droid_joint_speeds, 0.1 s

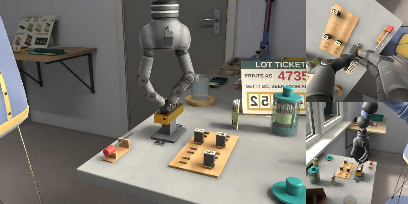R joints 122 15 -108 119 -67 22 4, 589 60 116, 0 0 -100, -99 -16 0, 9, tips 0 -16 176, 15 12 176, -15 18 178. Torso joints 503. Camera 669 -582 311, -16 94 -31, 99 16 -2

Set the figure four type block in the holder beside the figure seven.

[-0.02, -0.02, -0.01, -0.06, -0.01, 0.10, -0.09, 1.00, 0.000, 0.000, 0.000, 0.000, 0.000, 0.000, 0.000, 0.000, 0.000, -0.001]
